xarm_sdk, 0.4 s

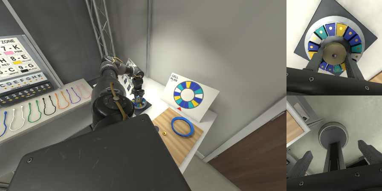R 304 -88 332, 0 0 -100, 0 -100 0, 110. L 301 713 82, 0 0 -100, 68 -73 0, 50. Base. Head 67 41. Camera 83 78 720, 29 69 -66, 92 -39 0
right.set_servo_cartesian([303.7, -88.0, 332.0, -180.0, 0.0, -0.1])
right.set_gripper_position(850)
left.set_servo_cartesian([301.4, 713.1, 81.7, -180.0, -0.1, 43.0])
left.set_gripper_position(383)
base.move(0.0, 0.0, 0.0)
head.move(67.0, 41.1)

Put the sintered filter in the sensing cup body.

right.set_servo_cartesian([303.9, -88.2, 331.9, -180.0, 0.0, -0.1])
left.set_servo_cartesian([301.2, 712.5, 76.7, -180.0, -0.1, 43.0])
left.set_gripper_position(357)
